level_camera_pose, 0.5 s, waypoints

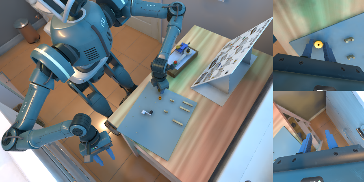R -208 734 126, 23 89 -39, -90 4 -44, 41. L 31 863 515, 0 100 0, 39 0 -92, 31. Base. Camera 894, -10 86 51, 99 12 0
R448684282523589461410504456041 L508716379500600500539500408031 B500500500

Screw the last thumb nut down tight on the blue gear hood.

L508713379500600500539499408000
